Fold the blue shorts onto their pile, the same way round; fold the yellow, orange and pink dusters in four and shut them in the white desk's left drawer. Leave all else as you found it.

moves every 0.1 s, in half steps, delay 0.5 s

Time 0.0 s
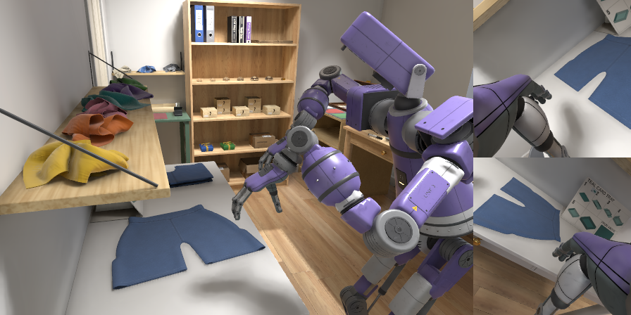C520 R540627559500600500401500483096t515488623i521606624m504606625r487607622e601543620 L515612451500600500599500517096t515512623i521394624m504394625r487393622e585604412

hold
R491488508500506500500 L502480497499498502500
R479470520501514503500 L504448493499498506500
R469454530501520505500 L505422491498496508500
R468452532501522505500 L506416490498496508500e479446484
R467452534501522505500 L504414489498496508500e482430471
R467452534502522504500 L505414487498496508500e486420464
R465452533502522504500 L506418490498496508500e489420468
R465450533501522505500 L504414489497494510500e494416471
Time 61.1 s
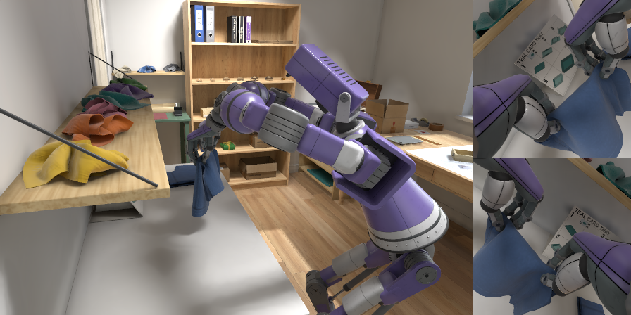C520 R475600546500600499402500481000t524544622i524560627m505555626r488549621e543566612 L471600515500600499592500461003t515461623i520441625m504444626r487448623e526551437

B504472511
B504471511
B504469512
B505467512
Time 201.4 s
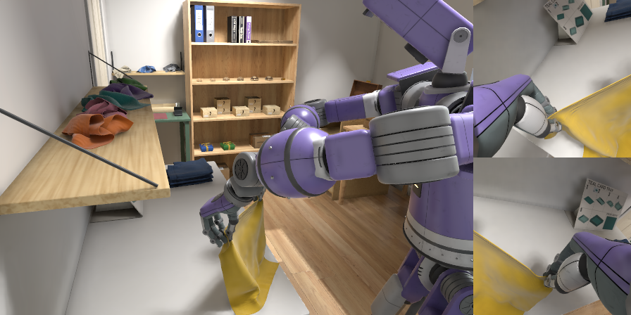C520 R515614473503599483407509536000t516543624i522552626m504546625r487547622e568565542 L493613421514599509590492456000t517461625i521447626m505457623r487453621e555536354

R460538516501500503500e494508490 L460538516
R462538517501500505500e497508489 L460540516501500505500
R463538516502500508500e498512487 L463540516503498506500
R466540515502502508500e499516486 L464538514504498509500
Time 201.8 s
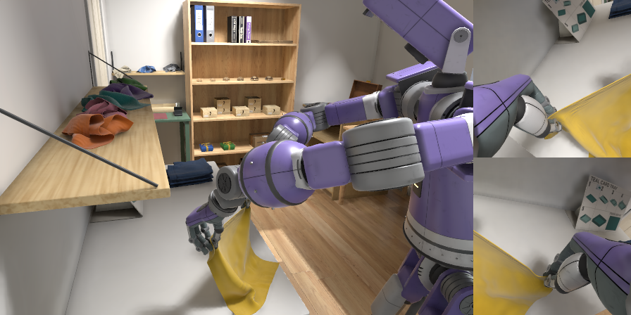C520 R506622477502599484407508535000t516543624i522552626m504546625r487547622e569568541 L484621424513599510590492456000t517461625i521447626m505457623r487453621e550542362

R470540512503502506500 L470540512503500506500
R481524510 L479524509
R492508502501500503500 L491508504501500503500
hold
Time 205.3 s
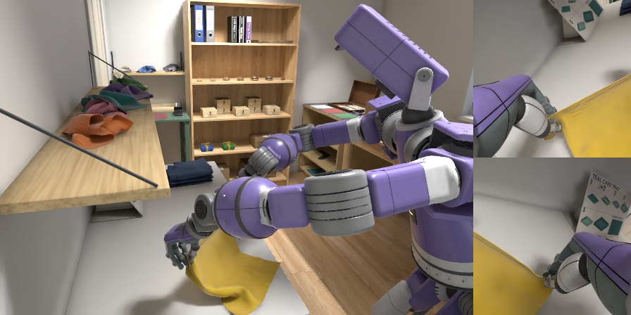C520 R491637484494599487407500536000t516543624i522552626m504546625r487547622e561588544 L469637431505599513590501456000t517461625i521447626m505457623r487453621e538562366

R474512513 L473512510500500504500
R472512512501500503500 L474512513501500505500
R473510510500500504500 L472510512
R472512512501500505500 L472512512502500504500
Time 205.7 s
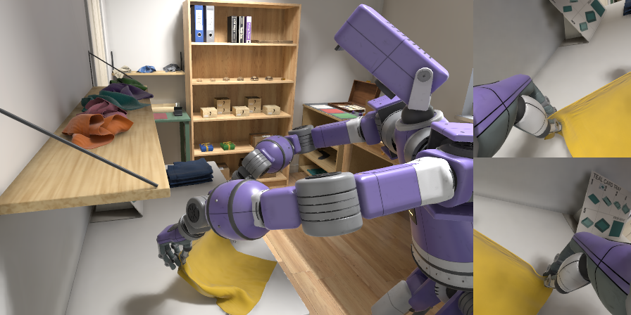C520 R485640486493599487407497536000t516543624i522552626m504546625r487547622e560589542 L462639434503599514590504456000t517461625i521447626m505457623r487453621e536566372

R472512512 L471512511
R471512513502502504500 L471512511501500505500
R472510512e493496489 L470510512
R472510512502500504500 L470510512
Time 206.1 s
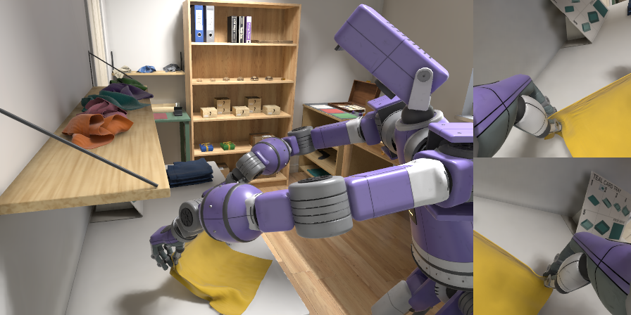C520 R479642489491599488407496535000t516543624i522552626m504546625r487547622e559590541 L457642436500599515590506456000t517461625i521448626m505457623r487453621e534570377

R472510512 L472510512502500504500
R482508508501500503500 L484508507
hold
hold
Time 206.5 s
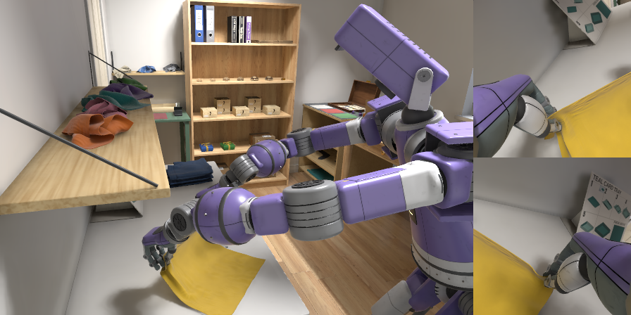C520 R473644491488599490407493536000t516543624i522552626m504546625r487547622e558590539 L451644439498599516590509456000t517461625i521448626m505457623r487453621e533575384

L500500500
R502502501
hold
R503500499 L503500499
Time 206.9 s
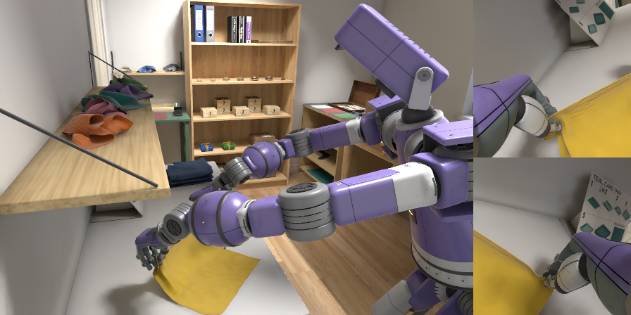C520 R469646493486599490407491535000t516543624i522552626m504546625r487547622e557590537 L446646441496599517589511456000t517461625i521448626m505457623r487453621e533578389

R516494493499500502500 L516494493499500502500
R530488488501500503500 L529488487e505462452
R540484484502500504500 L538484483501500503500
R540486484502500504500 L542486483
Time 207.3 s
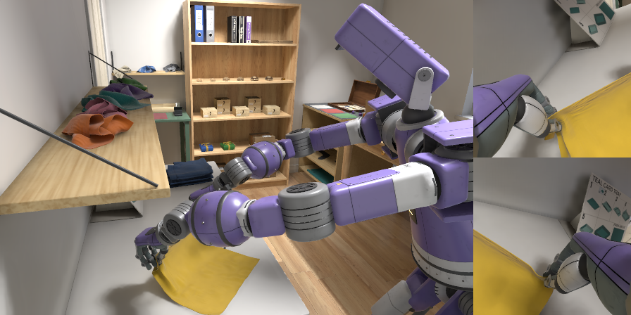C520 R469646493486599490407490535000t516543624i522552626m504546625r487547622e557590537 L446645441496599517589511456000t517461625i521448626m505457623r487453621e533579389

R540486484 L542486483501500503500
R540486484500500504500 L540488484502500504500
R541490485502500508500e511500513 L542492483503500506500
R542498483504500509500 L545498482505500507500
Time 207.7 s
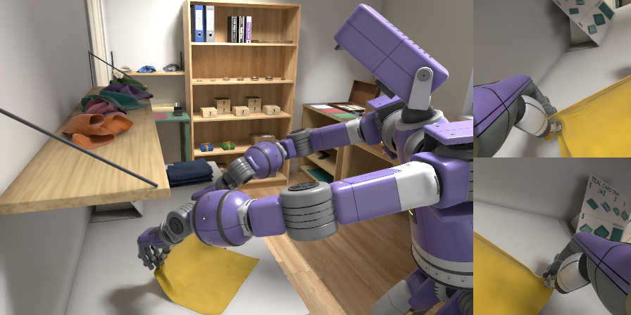C520 R473644491485598491407489535000t516543624i522552626m504546625r487547622e559591539 L450644439495599516589512456000t517461625i521448626m505457623r487453621e533573382

R543500481506500510500 L547500483506500510500
R543502481506500510500 L545502482506500510500
R543502481505500512500 L542500483505500512500
R543504481505502512500 L541502482506500513500
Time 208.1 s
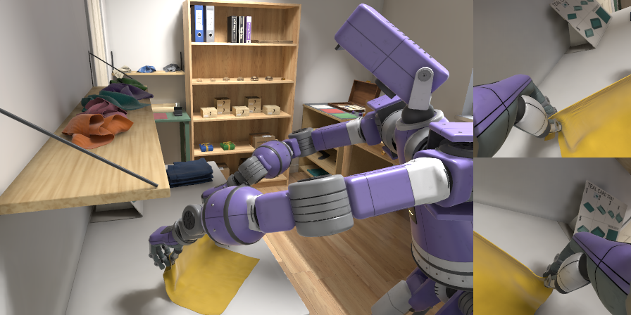C520 R481641488482598491407486535000t516543624i522552626m504546625r487547622e561591543 L458641435492598517589515457000t517461625i521448626m505457623r487453621e536567371

R542510483506502513500 L541510482505500515500
R541516482507500516500e506520494 L541516482507500516500
R541522482509500517500 L540522484507500516500
R538522483507500516500 L540522484507500516500
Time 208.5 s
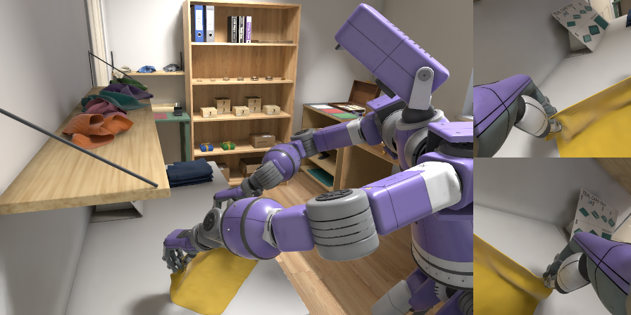C520 R489641485474596495409477535000t516543624i522552626m504546624r487547622e564594544 L467641432485597521588523457000t517461625i521448626m505457623r487453621e543572359

R540522484507500516500 L540522484508500518500
R540524484506500517500 L541524482508500518500
R534524485507500516500 L534524485507502516500e548540481
R528526488506500513500 L527524490506502513500
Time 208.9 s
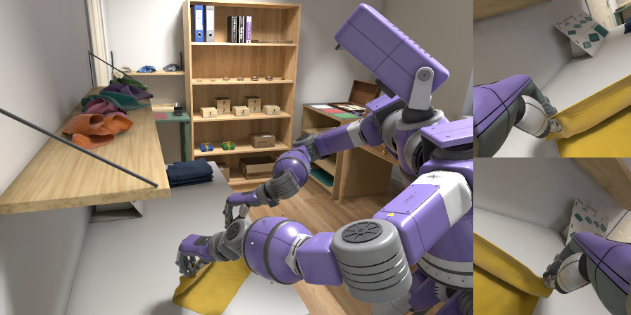C520 R497643481466594499412468534000t516543624i522552626m504546624r487547622e565597543 L474642429476594524585532459000t517461625i521448626m505457623r487453621e550580352

R524528491505500512500 L524528491505500512500
R524528491505500512500 L524530491505500512500
R525528489505500512500e505520484 L524528491505500512500
R522526490506500510500 L522528490505500512500
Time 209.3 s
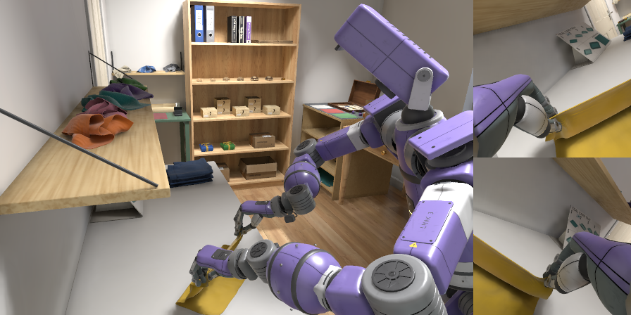C520 R504647478455589503416456532000t516543624i522552626m504546624r487547622e568604541 L482647426465589529581544461000t517461625i521448626m505457623r487453621e561591345

R513516494503500506500 L514518492
hold
hold
R499502502500500500500
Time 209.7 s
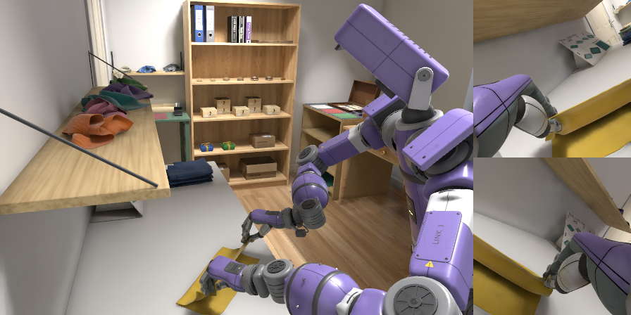C520 R509652476447584507420448530000t515543624i522551626m504546624r487547622e570609538 L487652424458585533576552462000t517461625i521448626m505458623r487453621e570599344

hold
hold
hold
R503504495 L498504499
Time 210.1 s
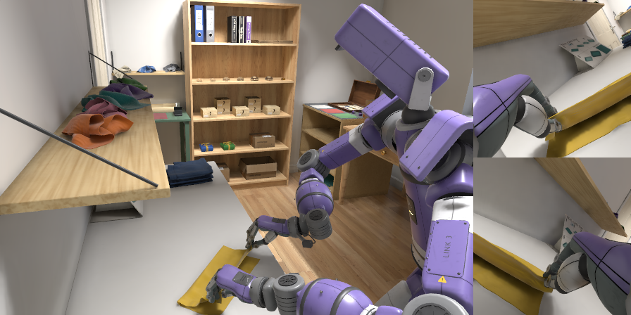C520 R512655474443582508423443529000t515543624i522551626m504546624r487547622e570611535 L490655422454582534573557463000t517461625i521448626m505458623r487453621e576605344

R507510492 L498510496
R508512491 L496512495
R506512490 L494512494
R506512490 L494512494
R507512488 L496514495
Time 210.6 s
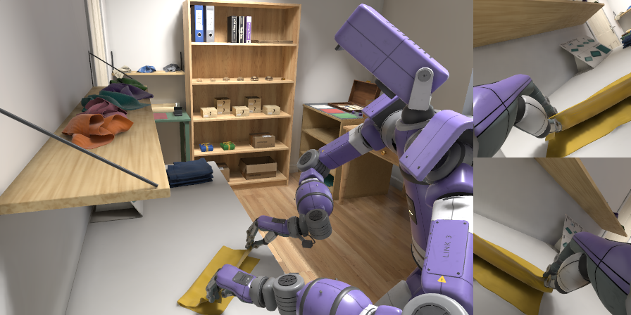C520 R512656475443582508423443529000t515543624i522551626m504546624r487547622e570611535 L490655422454582534573557463000t517461625i521448626m505458623r487453621e576605344

R506512490 L496512495
R506512490 L495510497
L497506498
R502502497
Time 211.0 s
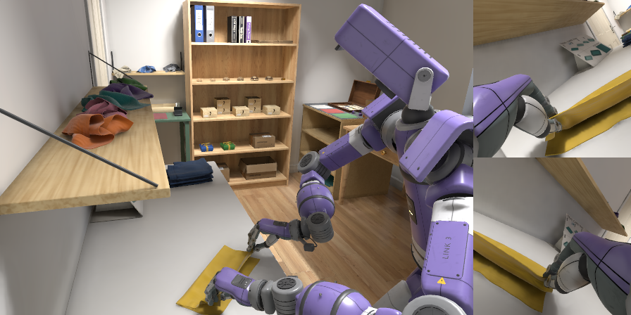C520 R513658473443582509423443529000t515543624i522551626m504546624r487547622e571614533 L489658421454582534573557463000t517461625i521448626m505458623r487453621e577607345

hold
L500500500
hold
R500498500t504530484i497480490m501494496r500501500 Lt502467483i498521490m500503498r500498500
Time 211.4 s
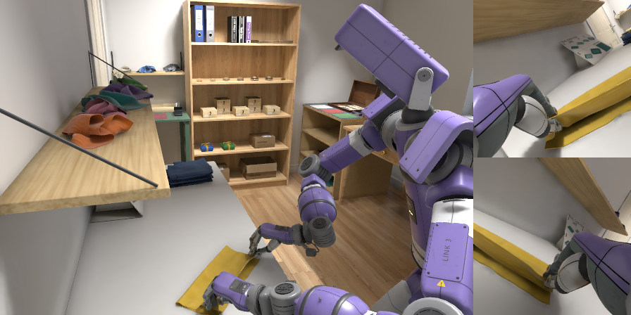C520 R514660471443582509423443529000t515543624i522551626m504546624r487547622e571615531 L488660420454582534573557463000t517461625i521448626m505458623r487453621e577608346

Rt501513493i498494496m500505499r500508500 L500498500t500484493i499507496m499492501r500492501
R500496500t500492499i499510500m500517501r500517500 L500496500t499505499i500490500m499482503r499484501
R502496501t500483500i499515500m500521502r500518500 L501496498t498514500i500486500m500477504r500483500
R502494501t501480502i500516500m500518501 L501496498t498517500i500484499m501480501r501488500
R501496498t500486501i500510499m500508500r500506500 Lt499512501i500491499m500489500r501493499
R501496498t500496501i500503500 L500496500t500503500i500498499m500496499
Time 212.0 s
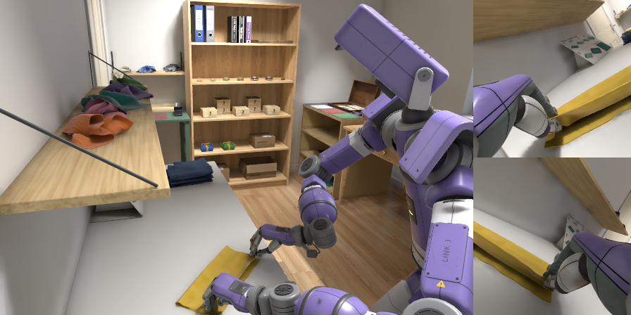C520 R515660470443582508423443529000t515543624i522552626m504547624r487549622e571615531 L488660420454582534573557463000t517460625i521446626m504457622r487451622e577608346

R501496498i500499500m500499500 L500496500r500498500
R500496500 Lm500501500
Rt500501500 L500498500
hold
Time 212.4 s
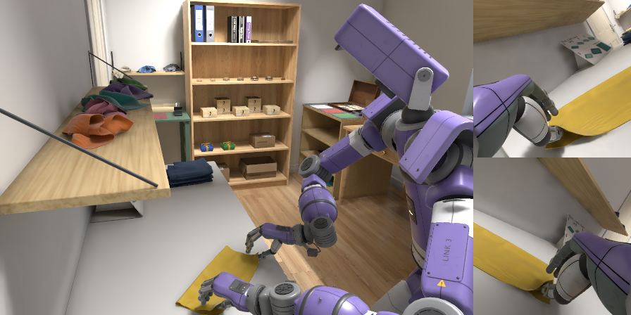C520 R515659470443582508423443529025t515527624i521567626m504568626r487566622e571615531 L488659420454582534573557463025t515473624i521433626m504434625r487435622e577608346

hold
hold
R512498495 L511498493
R523496492e500502496 L524496486
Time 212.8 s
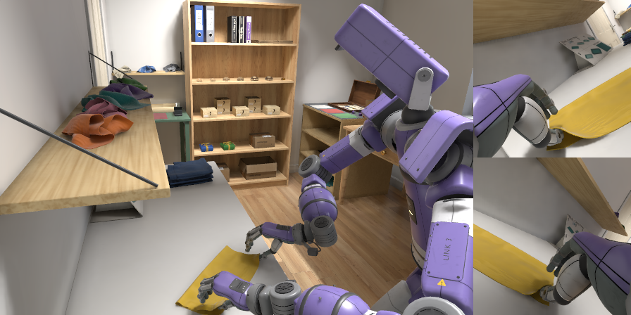C520 R515659470443582508423443529027t515526625i521568626m504568625r487567622e571615531 L488659420454582534573557463026t515474624i521433625m504432625r488432622e577607345

R532494489 L533494482
R529494489 L531494483
R531496490 L531494483
R528492491501500498500e513512498 L527490486
R519478499502496489500e515504513 L518476492496496495500
R508462509500494479500 L510460494489492487500
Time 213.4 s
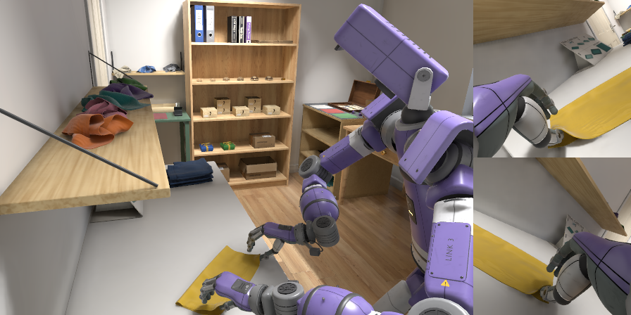C520 R517658469443582508423443529026t515526625i521568626m504568625r487567622e571615531 L490658419454582534574557463026t515474624i521433625m504433625r488432622e579607344

R500452516501492475500 L504452493484490479500
R499448518501490475500 L504452493484490477500
R500450516502490476500 L506454494484490479500
R503450515501492475500 L506450494484488479500
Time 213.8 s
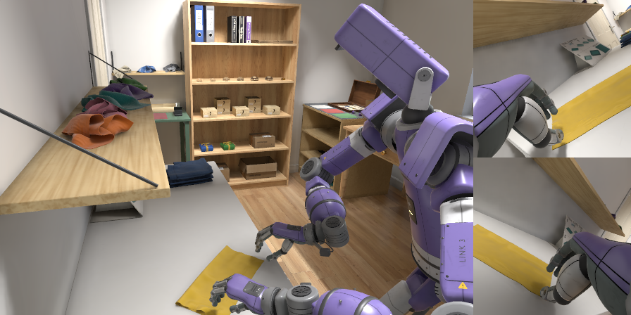C520 R523657467443582509423443529026t515526625i521568626m504568625r487567622e573617530 L496657415454582534573557463026t515474624i521433625m504433625r488432622e584604340

R501450514502492473500e480462523 L506452494484488479500
R501452514502492476500e481460521 L506454497484490479500e474464501
R501470510502494485500 L505472499
L502488501497498494500
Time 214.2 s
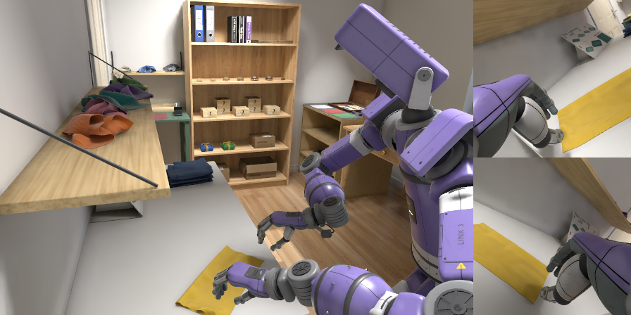C520 R525649470456590506414456524026t515526625i521568626m504568625r487567622e573613536 L498648414461589524582545464026t515474624i521433625m504433625r488432622e577591336

R500500500
hold
R496496502t500498500i500502500m500502500r500503500 L496494502t500503500i500497500m500496500r500497500
R481474517500498500500t500493500i500507500m500507500r500507500 L487470511t500507500i500493500m500493500r500493500
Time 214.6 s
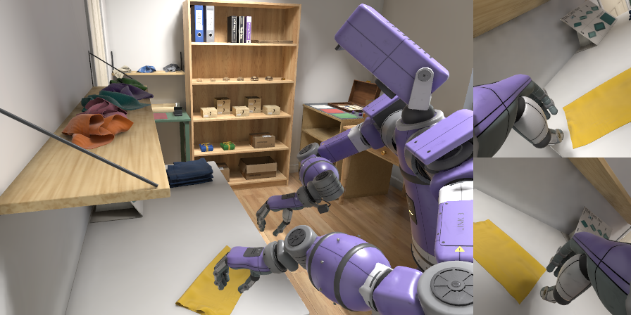C520 R526639473472596505406472518026t515526625i521568626m504568625r487567622e570606541 L500639412473596511590529466026t515474624i521433625m504433625r488432622e572583335

R464448530499494497500 L479442520
R454432540499492497500 L473426526499498497500
R453430542499492497500e498442540 L471422527
R454432540499494497500e500442537 L472424525499498497500
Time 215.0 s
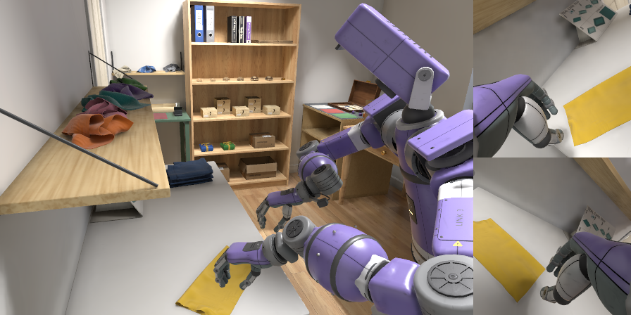C520 R526637473475597505405474517026t515526625i521568626m504568625r487567622e569604542 L500637412476597509591526467026t515474624i521433625m504433625r488432622e571582335

R452428539499494497500 L472422525499498497500
R454428540500494500500 L472422525
R454432540500492500500 L472424528499498497500e459470527
R454432540499492497500 L473424526
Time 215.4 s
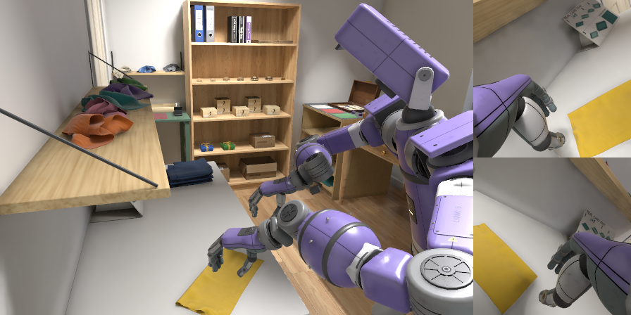C520 R520628478476597504404475514039t515520625i521574626m504574625r487574622e569598547 L496628415476597509591526467039t515480624i521426625m504426625r488425622e567580337

R454430540499494497500 L473422526499498497500
R453430542499494497500 L474424524
R455430538500494500500 L477422519498498499500
R464426530500494500500 L490420510
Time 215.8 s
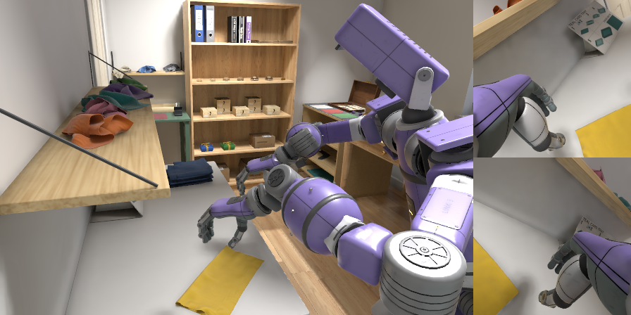C520 R510613487477597502403477509040t515519625i521575626m504574625r487574622e570585555 L490610421478597508592523468040t515480624i521426625m504426625r488425622e557574343

R477418519500494500500e492458502 L500414500
R491414508e486454496 L507416495501498503500
R498410503501496503500e487456495 L507416495e496458502
R500410500e484458491 L507418495501498503500
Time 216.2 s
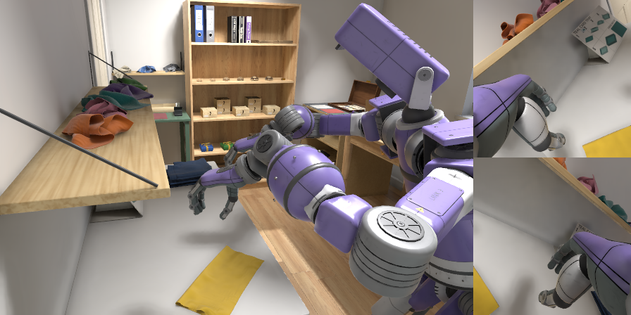C520 R501600494479598501402479505040t515519625i521575626m504574625r487574622e571578557 L485596426480598507593522469040t515480624i521426625m504426625r488425622e551570348

R500406500501496503500 L507414495
R500410500499496502500 L506418497
R500410500499496502500 L506416497502498501500
R500410500501496503500 L506416497501498503500
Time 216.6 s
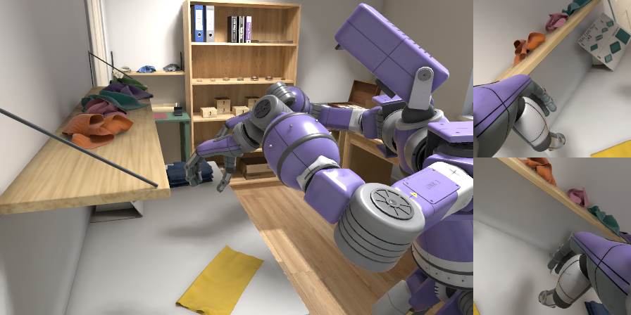C520 R496584499479598500402479501040t515519625i521575626m504574625r487574622e569570558 L485579427479598507593522470040t515480624i521426625m504426625r488425622e548563351

R500408500 L507414495
R500410500500498504500 L507418495501500503500
R500406500498496503500 L507414495501498503500e499452518
R499406502501496503500e495468488 L506414494501498503500e501450519
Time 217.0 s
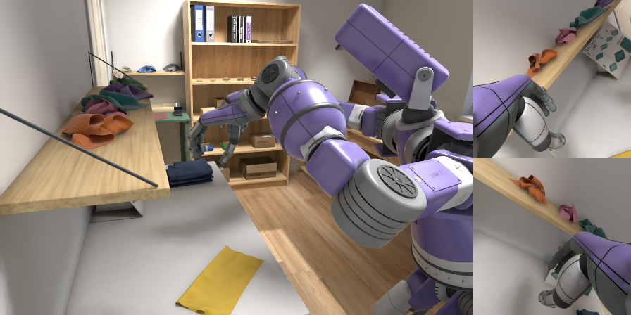C520 R496565499477597499403477498040t515519625i521575626m504574625r487574622e566561556 L486562426478597507593523471040t515480624i521426625m504426625r488425622e547554353

R500412500501496503500e492444477 L506418497
R500450500 L504454498
hold
R500500500
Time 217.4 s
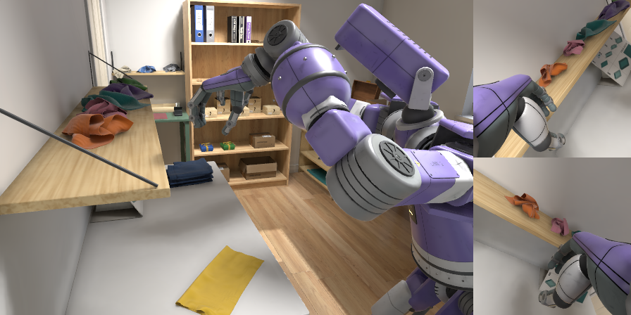C520 R496546499476597499403476496040t515519625i521575626m504574625r487574622e562552551 L487545425476597507593525472040t515480624i521426625m504426625r488425622e546547357

hold
hold
hold
B501498501
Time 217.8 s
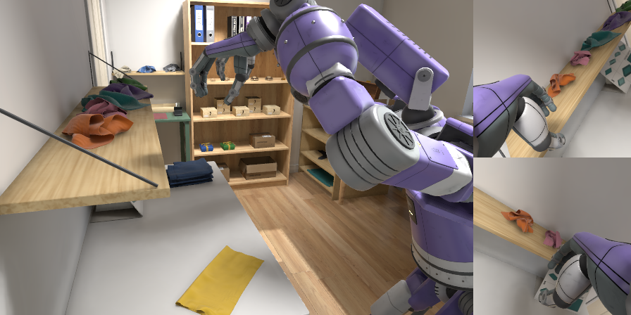C520 R496530499474597498404474493040t515519625i521575626m504575625r487574622e561542547 L489530424475597508593526473040t515480624i521426625m504426625r488425622e546538361

B504495506
B508489512
B512483519
B516477525
R497502505 B520473530
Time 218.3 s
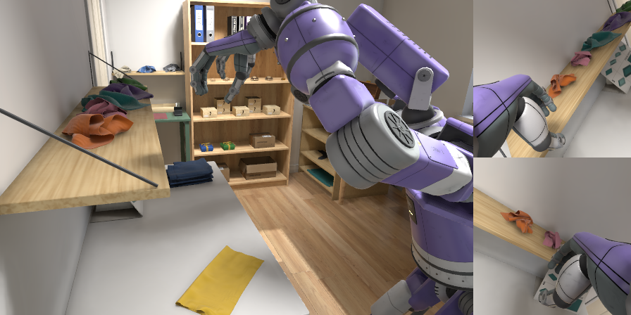C520 R496530499474597498404474493040t515519625i521575626m504575625r487574622e561542547 L489530424475597508593526473040t515480624i521426625m504426625r488425622e546538361

B523469535
B525467537
B527464540
B528463542
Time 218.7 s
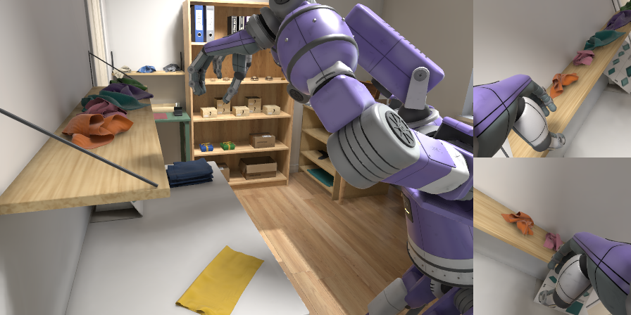C520 R493530499474597498404474490040t515519625i521575626m504575625r487574622e556542549 L487530423475596507593526476040t515480624i521426625m504426625r488425622e546538363

B528463542
B528464541
B527465539
B525468536
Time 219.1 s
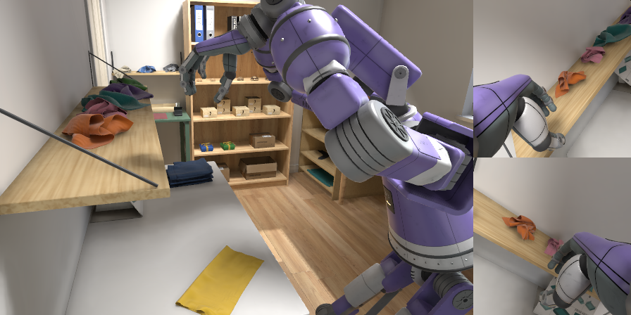C520 R480530499475597495405474482040t515519625i521575626m504575625r487574622e539542555 L482530424474597504595526485040t515480624i521426625m504426625r488425622e547538368

B521472532
B518476528
B514480523
B511485516
